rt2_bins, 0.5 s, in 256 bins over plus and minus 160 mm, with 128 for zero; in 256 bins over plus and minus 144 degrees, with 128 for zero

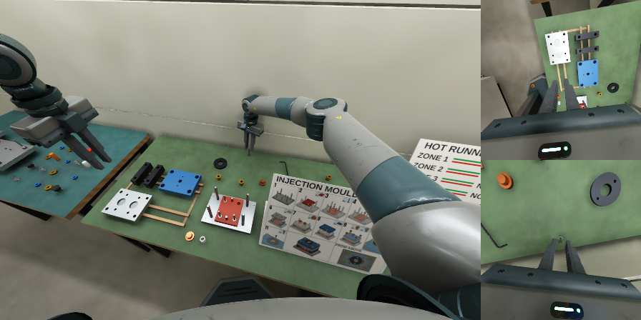R 781 -120 926, 0 0 -100, 63 77 0, 24. L 476 359 1198, 0 0 -100, 94 -33 0, 17. Base. Camera 135 -6 1543, 67 -7 -74, -10 -100 0

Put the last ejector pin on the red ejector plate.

0 128 128 111 128 128 128 208 128 128 128 128 128 128 222 128 128 128
